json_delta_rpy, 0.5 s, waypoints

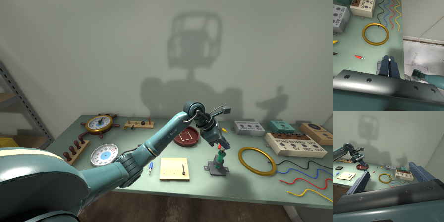R 323 -340 378, 87 48 -7, 47 -80 37, 110. L 534 -1 167, 21 -67 -72, -96 -29 0, 4. Base. Head 28 34. Camera 108 42 566, 73 39 -55, 47 -88 0

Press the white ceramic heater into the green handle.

{"right": {"position": {"x": 0.0, "y": 0.1, "z": 0.0}, "rotation": {"roll": 0.0, "pitch": 0.1, "yaw": 0.0}}, "left": {"position": {"x": -1.2, "y": 2.1, "z": -7.5}, "grip": 0.00}, "base": {"forward": -0.1, "left": 0.0, "turn_left": 0.0}, "head": {"pan": -0.6, "tilt": 0.0}}
